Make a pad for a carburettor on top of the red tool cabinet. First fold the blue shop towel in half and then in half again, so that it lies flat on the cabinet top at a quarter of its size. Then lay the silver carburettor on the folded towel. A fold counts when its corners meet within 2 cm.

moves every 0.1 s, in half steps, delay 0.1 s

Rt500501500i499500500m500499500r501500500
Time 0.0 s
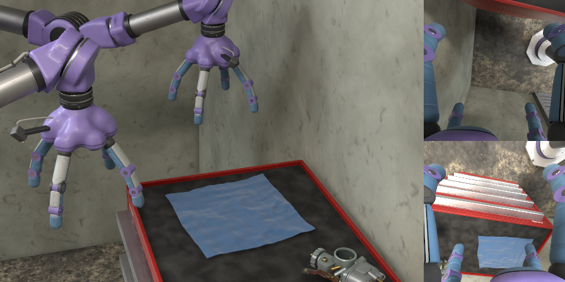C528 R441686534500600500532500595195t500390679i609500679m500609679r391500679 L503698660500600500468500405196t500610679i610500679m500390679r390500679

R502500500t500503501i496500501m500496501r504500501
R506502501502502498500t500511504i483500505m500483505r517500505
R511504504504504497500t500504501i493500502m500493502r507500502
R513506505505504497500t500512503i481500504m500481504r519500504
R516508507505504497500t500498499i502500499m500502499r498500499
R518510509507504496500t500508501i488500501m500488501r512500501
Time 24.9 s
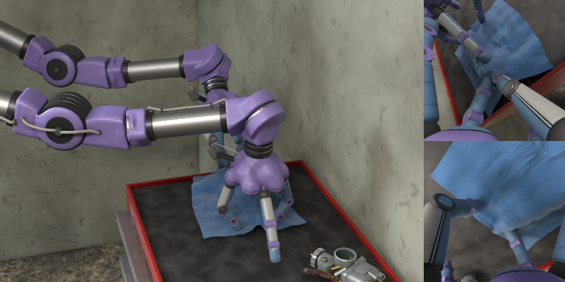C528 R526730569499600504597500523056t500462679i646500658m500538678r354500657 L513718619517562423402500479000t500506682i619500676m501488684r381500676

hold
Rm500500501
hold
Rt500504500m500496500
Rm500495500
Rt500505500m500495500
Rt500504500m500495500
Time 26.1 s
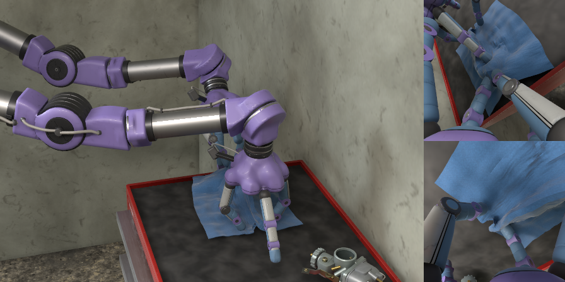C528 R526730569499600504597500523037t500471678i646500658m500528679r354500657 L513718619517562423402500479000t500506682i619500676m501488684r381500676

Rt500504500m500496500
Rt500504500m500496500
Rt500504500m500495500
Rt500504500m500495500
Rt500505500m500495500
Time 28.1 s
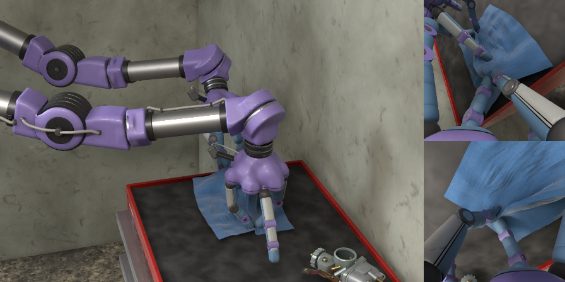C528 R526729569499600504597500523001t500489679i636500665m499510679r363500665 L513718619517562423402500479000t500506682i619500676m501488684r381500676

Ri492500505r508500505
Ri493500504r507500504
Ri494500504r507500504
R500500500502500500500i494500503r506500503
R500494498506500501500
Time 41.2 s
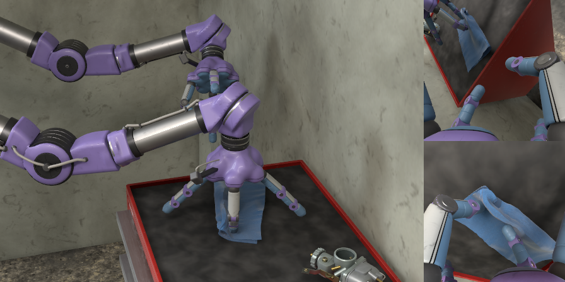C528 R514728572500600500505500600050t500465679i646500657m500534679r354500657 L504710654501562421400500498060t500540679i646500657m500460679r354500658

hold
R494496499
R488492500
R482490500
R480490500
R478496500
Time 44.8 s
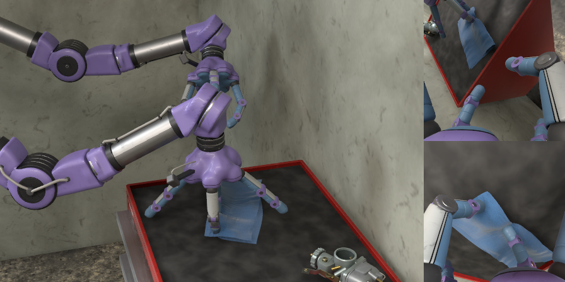C528 R505728572507600500505500600050t500465679i646500657m500534679r354500657 L504710654501562421400500498060t500540679i646500657m500460679r354500658

R502480502499502496500
R507466503499502494500m500503500
R509458506501502496500
R520456516502504498500
R526460529500504500500
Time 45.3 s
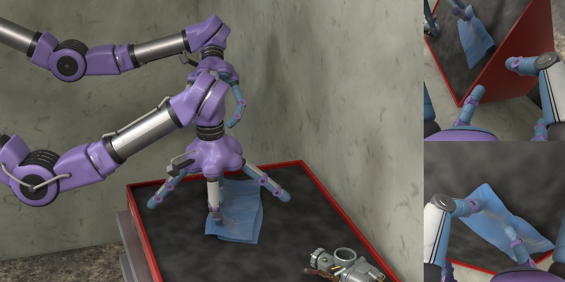C528 R506721573510599500507499600056t500462679i646500657m500537679r354500657 L504710654501562421400500498060t500540679i646500657m500460679r354500658

R531468545498504502500
R533474553499504504500
R531484553501504506500
R527490552501504506500
R521496543501504506500
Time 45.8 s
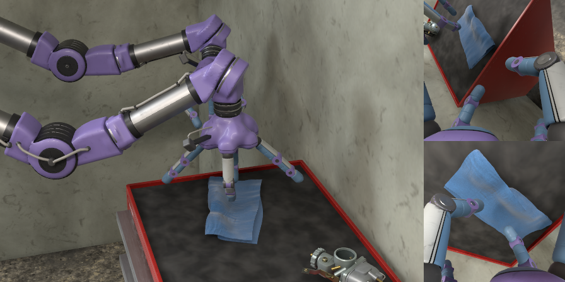C528 R514714584506600500511500599056t500462679i646500657m500538679r354500657 L504710654501562422400500498060t500540679i646500657m500460679r354500658

R515498532501502504500
R507500517
hold
hold
hold
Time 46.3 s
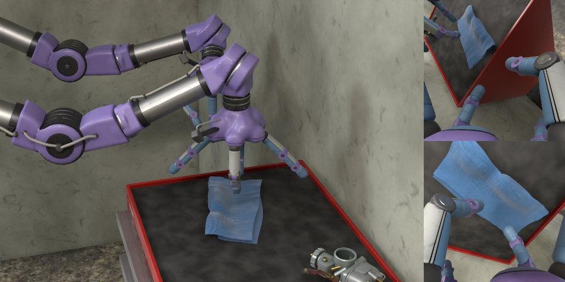C528 R517714590503600500512500599056t500462679i646500657m500538679r354500657 L504710654501562421400500498060t500540679i646500657m500460679r354500658

R496516499t500496500m500504500
R494532499500500502500
R491544498499500504500
R493546497499500504500
R493542497501500504500
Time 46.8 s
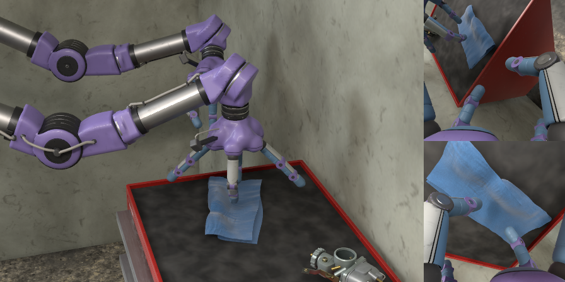C528 R515722590501600500512500599064t500458679i646500657m500541679r354500657 L504710654501562421400500498060t500540679i646500657m500460679r354500658

R495536497
R498528498
R498522500
R500516500
R500512500
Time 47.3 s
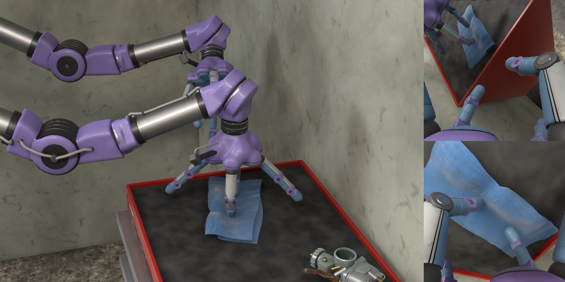C528 R514728589500600500512500599064t500458679i646500657m500542679r354500657 L504710654501562421400500498060t500540679i646500657m500460679r354500658

R500506500
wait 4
R500502500m500501500
R500504500
hold
hold
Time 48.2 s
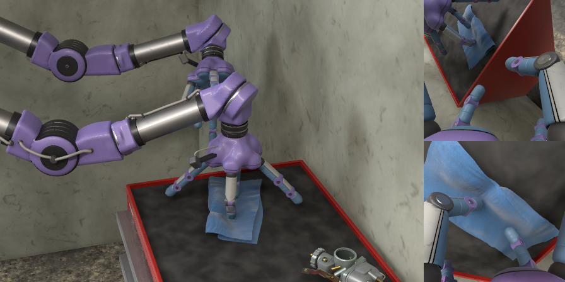C528 R515730589500600500512500599063t500458679i646500657m500541679r354500657 L504710654501562421400500498060t500540679i646500657m500460679r354500658

Rt500512500m500489501
hold
Rt500513500m500488500
Rt500503498i499500501m500495498r501500501
Rt500506497i496500503m500491496r506500505
Rt500506498i492500506m500492497r507500506
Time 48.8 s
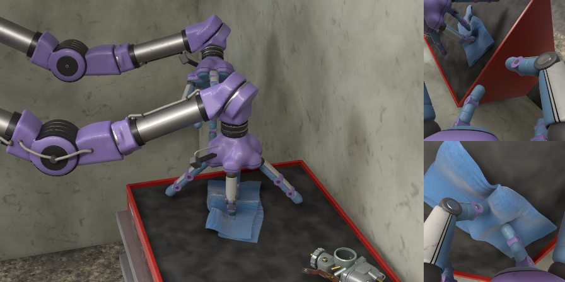C528 R515730590501600501512499599039t500471679i646500657m500530679r354500657 L504710654501562421400500498060t500540679i646500657m500460679r354500658

Ri492500506r508500506
Ri492500506r508500506
Ri492500506r508500506
Rt500501500i492500505m500498500r508500505
Ri492500505r508500505
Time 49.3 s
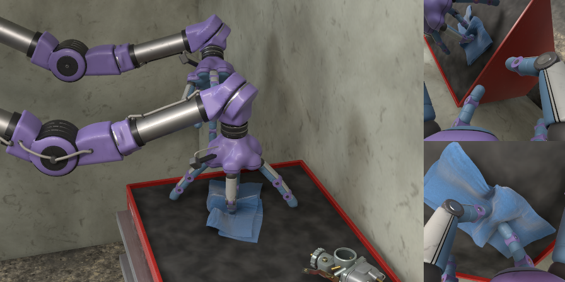C528 R514730589500600500512500599026t500477677i635500666m500522676r365500666 L504710654501562421400500498060t500540679i646500657m500460679r354500658

Ri492500505r508500505
R500502500r507500504
Rt500501500i497500502r503500502
R500502498t500502500m500499500
R499502496i498500501m500498500r501500501
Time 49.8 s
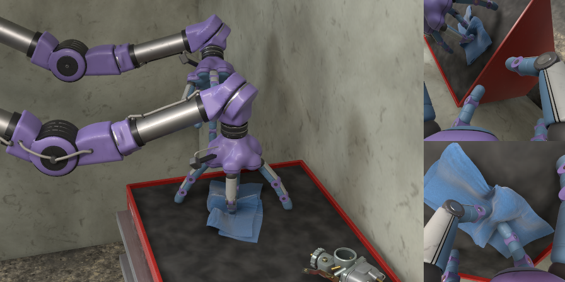C528 R515730589500600500512500599024t500478677i625500672m500521676r376500673 L504710654501562421400500498060t500540679i646500657m500460679r354500658

R499502494i497500501r503500501
R499502494t500501499i497500502m500498499
R499502494m500498499r502500501
R499502494t500501500i499500501
Rm500499500r501500501
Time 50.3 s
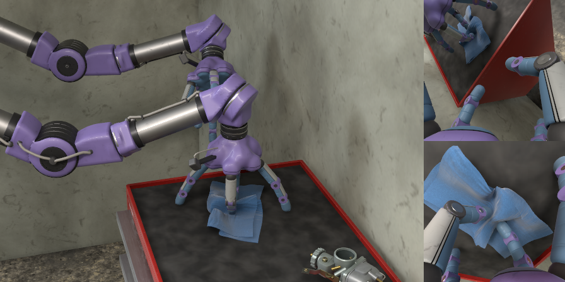C528 R514730588500600500512500599019t500480676i623500674m500519675r378500674 L504710654501562421400500498060t500540679i646500657m500460679r354500658

R499500496i499500500
hold
Rm500499500
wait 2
R502500498
R501500496t500501500
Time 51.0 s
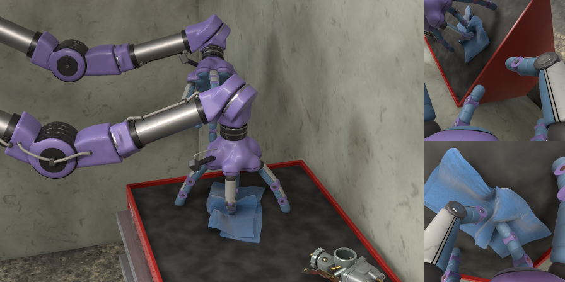C528 R514730587500600500512500599017t500481676i621500674m500518675r379500675 L504710654501562421400500498060t500540679i646500657m500460679r354500658

R499500494m500499500
R499500494
hold
R499500496m500499500
hold
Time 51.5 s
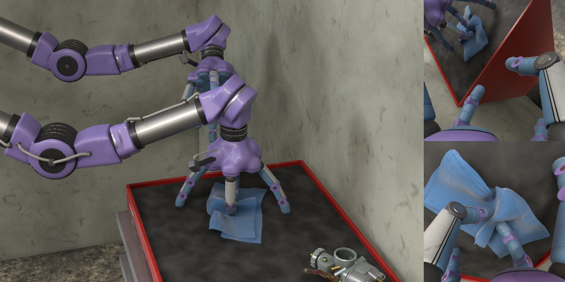C528 R514730586500600500512500599015t500482676i621500674m500517675r379500675 L504710654501562421400500498060t500540679i646500657m500460679r354500658

R500500498
Rt500501500
Rm500499500
hold
Rt500504498i501500500m500495497r499500499
Rt500507496i499500501m500489494r501500500
Rt500507496i497500502r503500501
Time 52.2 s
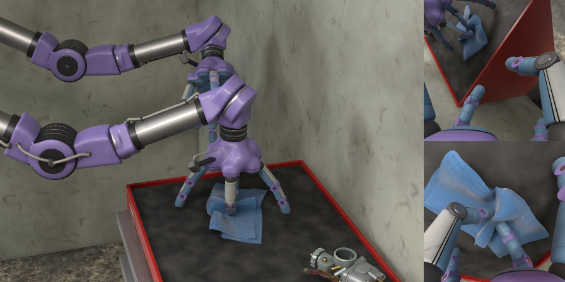C528 R514730586500600500512500599010t500485676i622500674m500514674r379500674 L504710654501562421400500498060t500540679i646500657m500460679r354500658

Ri495500502r504500502
hold
Rt500503499i497500501m500496498r503500501
Rr502500501
hold
Rt500504498m500495498 L501500504498500500500
R502496500 L496496521494500499500
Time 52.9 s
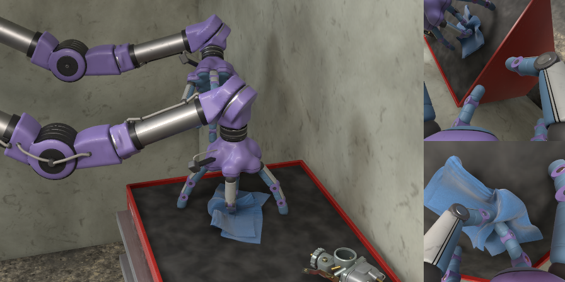C528 R514730586500600500512500599002t500488674i616500677m500510672r384500677 L504710654501562421400500498060t500540679i646500657m500460679r354500658

R502492500 L489492545487500496500
R502484498 L484490564481498496500
R501480496500498500500t500505498m500495497 L480488575476500495500
R503470493500496500500 L480486582476500495500
R505464493500496502500 L478486586475500495500
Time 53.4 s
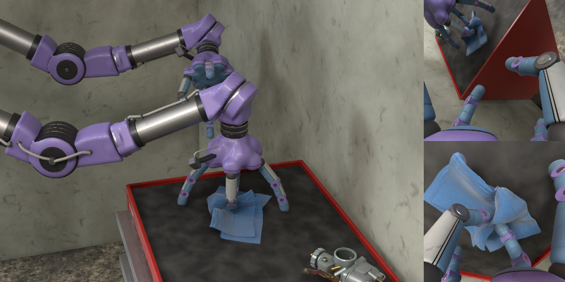C528 R514727585501600500511500599001t500488675i616500677m500509673r384500677 L501707665504552414400503497060t500540679i646500657m500460679r354500658

R505458493500496502500m500494497 L480486584475502495500
R505458493500496500500 L482488581476502495500
R505464493 L483490569479500496500
R505470493500498500500t500505497 L487492556483500497500
R501484496 L492494532489500498500
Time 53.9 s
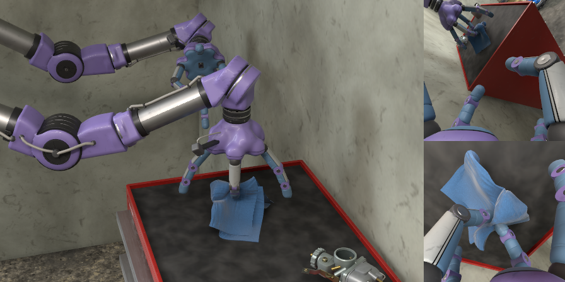C528 R516717584500600501508499600001t500488675i616500677m500509673r384500677 L497703686506533406400507496060t500540679i646500657m500460679r354500658

hold
R500498500
hold
hold
hold
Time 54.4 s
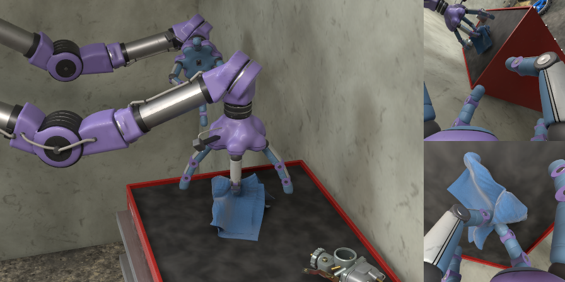C528 R516715583500600501507499600001t500488675i616500677m500509673r384500677 L496702690506528404400508496060t500540679i646500657m500460679r354500658

hold
R500498500498498500500
R503488495494496501500
R506474489488496500500
R507466482484494499500
R507464476480492500500
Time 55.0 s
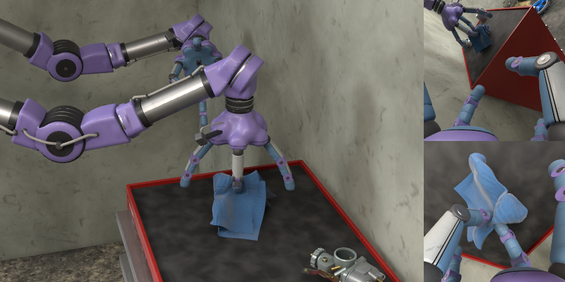C528 R516712581500600495505505600001t500488675i616500677m500509673r384500677 L496702690506528404400507496060t500540679i646500657m500460679r354500658

R513464471478490500500
R514468469476488501500
R517472464475488499500
R518476460475488499500m500494497
R520480457475488497500
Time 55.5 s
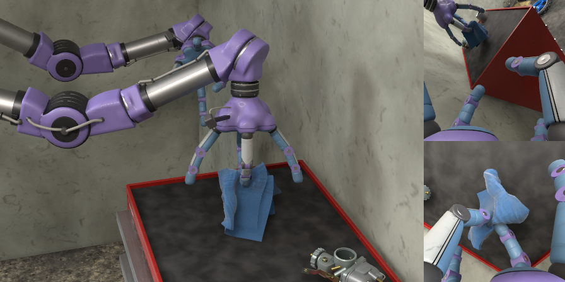C528 R520703572501597475495525597001t500488675i616500677m500509673r384500677 L496702690506528404400507496060t500540679i646500657m500460679r354500658

R520486459477488496500
R519492464481490498500
R516496468485492497500t500506497
R509498482489494498500
Rm500494497
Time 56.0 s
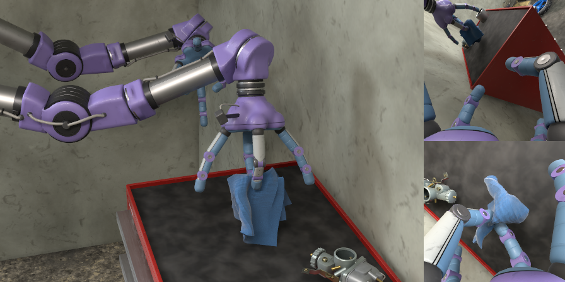C528 R525700562505591459487541590001t500488676i616500677m500509673r384500677 L496702690506528404400507496060t500540679i646500657m500460679r354500658

hold
Rm500493496
R500500500
hold
hold
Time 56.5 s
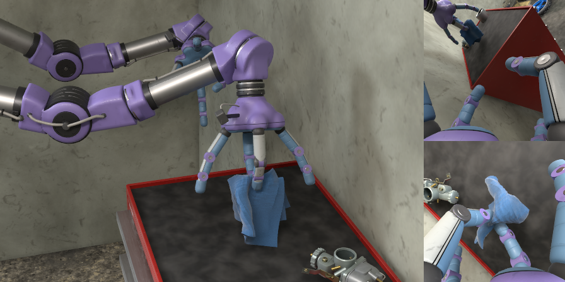C528 R525700562506591458487542590001t500488676i616500677m500509673r384500677 L496702690506528404400507496060t500540679i646500657m500460679r354500658

hold
hold
R498512511491500498500
R496524523483500497500
R493530538481500496500
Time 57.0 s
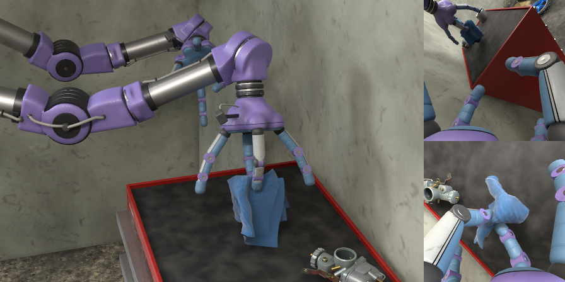C528 R525702563506589455487546588001t500488676i616500677m500509673r384500677 L496702690506528404400508496060t500540679i646500657m500460679r354500658

R494526542481500496500
R492526551485500497500
R491524559487500498500
R491520559492500500500
R491520557494500501500
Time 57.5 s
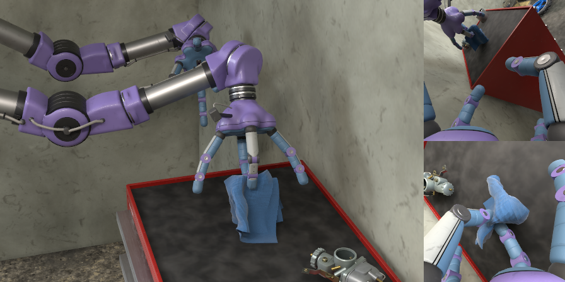C528 R523708577509581443488558581001t500488676i616500677m500509673r384500677 L496702690506528404400507496060t500540679i646500657m500460679r354500658

R492522553496500501500
R492522551
R494518542498500498500
R495514534
R498508519500500500500
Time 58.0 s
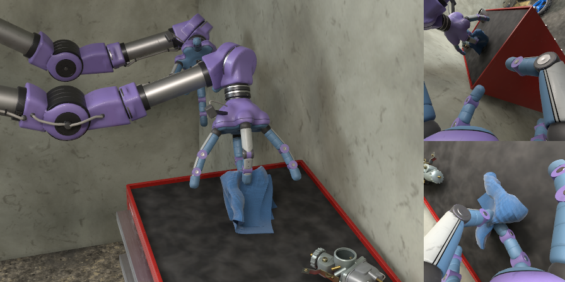C528 R521713588509580440489560579001t500488676i616500677m500509673r384500677 L496702690506528404400507496060t500540679i646500657m500460679r354500658

hold
R500500500
hold
hold
R499504515
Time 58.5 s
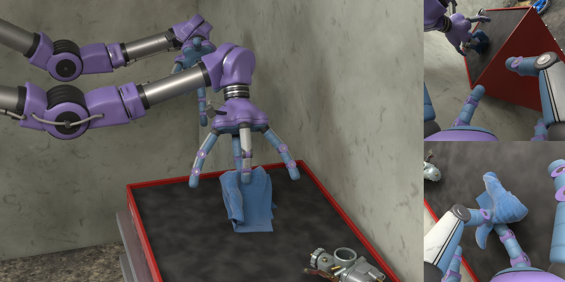C528 R521714590509580441488560579001t500488676i616500677m500509673r384500677 L496702690506528404400507496060t500540679i646500657m500460679r354500658

R496508529
R493512544
R491518549
R492524553
R492528553
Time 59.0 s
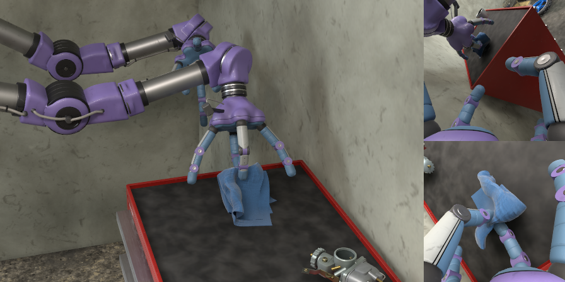C528 R519717599509580440488560579001t500488676i616500677m500509673r384500677 L496702690506528404400507496060t500540679i646500657m500460679r354500658

R492530551
R493528546
R496526540
R496522531
R497516517
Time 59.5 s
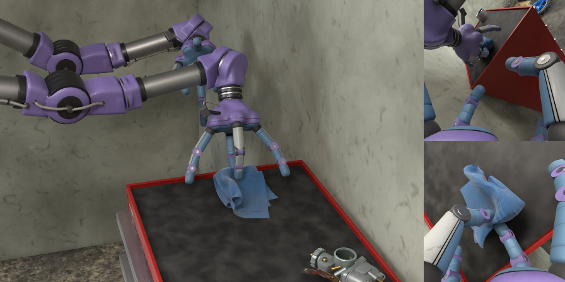C528 R518724611509580440488560579001t500488676i616500677m500509673r384500677 L496702690506528404400507496060t500540679i646500657m500460679r354500658

hold
R500500502
hold
hold
R489500498502504500500
R479500496502508500500
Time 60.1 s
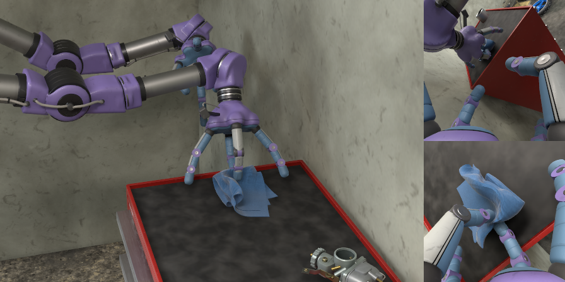C528 R518725612509580441488560579001t500488676i616500677m500509673r384500677 L496702690506528404400507496060t500540679i646500657m500460679r354500658

R468502494502510502500
R466502493502510502500
R466502493502510502500
R472502493502510502500
R483502497
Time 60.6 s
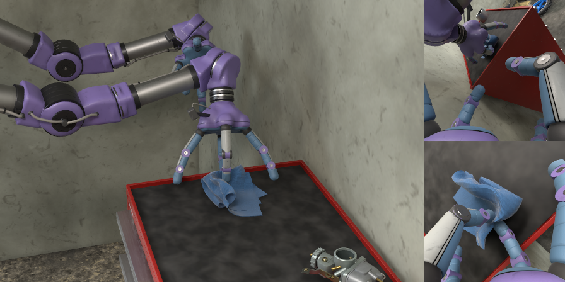C528 R510726611504582442495558581001t500488676i616500677m500509673r384500677 L496702690506528404400507496060t500540679i646500657m500460679r354500658

hold
hold
hold
hold
hold
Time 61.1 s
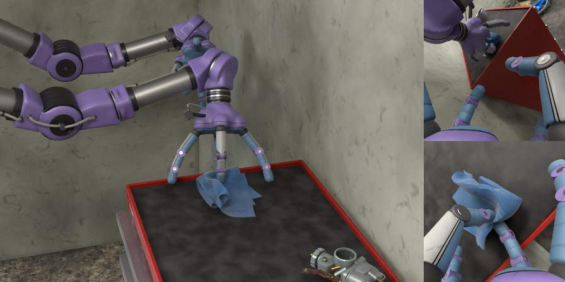C528 R508726611502582443497557582001t500488676i616500677m500509673r384500677 L496702690506528404400507496060t500540679i646500657m500460679r354500658

hold
Rt500498499i508500496m500502500r491500496
Rt500485502i517500491m500516504r483500491
Rt500479503i525500484m500525506r474500483
Rt500481503i517500489m500523505r478500484
Ri514500489
hold
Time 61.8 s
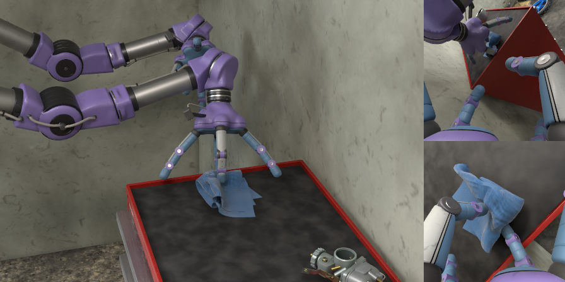C528 R508726611502582443497558582043t500467679i639500663m500530678r358500661 L496702690506528404400507496060t500540679i646500657m500460679r354500658

R500500500m500505501r497500498
Rm500505501
Ri501500499m500506501
Rm499506502
hold
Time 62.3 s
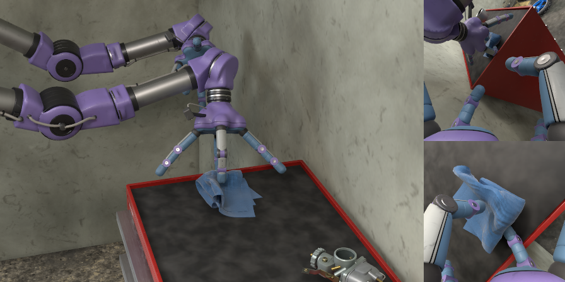C528 R508726610502582443497557582047t500466679i646500658m500532678r354500657 L496702690506528404400507496060t500540679i646500657m500460679r354500658

Rm499507502
R500498502504498499500
R502492502508496500500
R504488501512496500500m500506502
R506484501513494502500
R506484499513494502500m501499500
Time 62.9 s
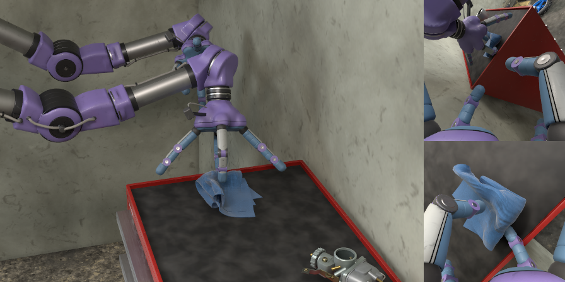C528 R508724611504586448494552585053t500466679i646500657m499539680r354500657 L496702690506528404400507496060t500540679i646500657m500460679r354500658

R506486499510496500500m501496499
hold
R500498498m500497499
hold
hold
